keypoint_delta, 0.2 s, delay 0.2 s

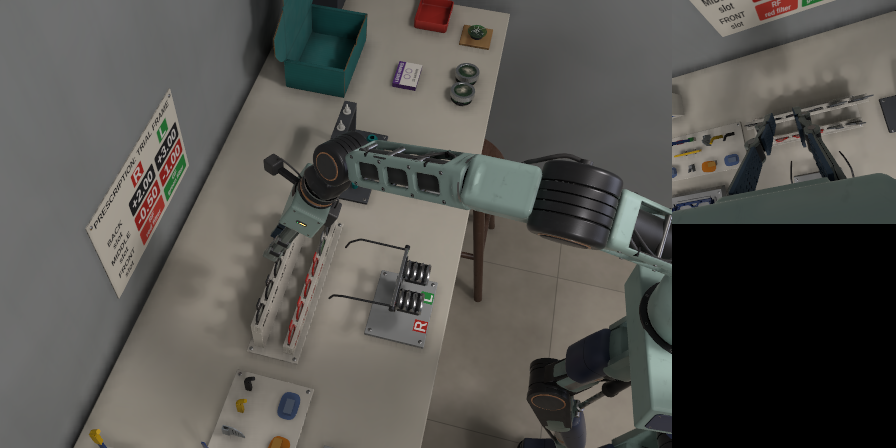R -101 1044 732, -41 91 11, 26 0 97, 33. Camera 1247, 0 80 59, 100 0 0

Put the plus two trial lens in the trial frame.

R496505505497498500497498500
